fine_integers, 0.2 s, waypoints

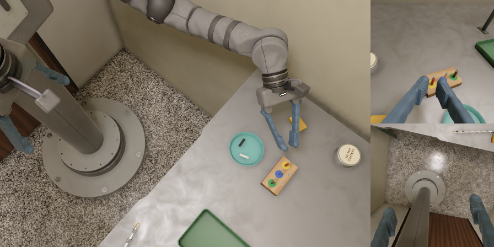R 327 -94 1173, 0 0 -100, 18 -98 0, 124. L 769 184 891, 61 -54 -58, -65 -76 3, 13. Camera 666 -147 1736, -17 27 -95, 86 51 -1
32686,-9402,117261,-31261,-2806,21,12400,76903,18395,89124,23772,-8511,12110,1322

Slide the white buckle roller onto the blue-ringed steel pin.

32689,-9404,117264,-31268,-2802,12,12400,76573,18632,90537,23941,-8231,12116,1322
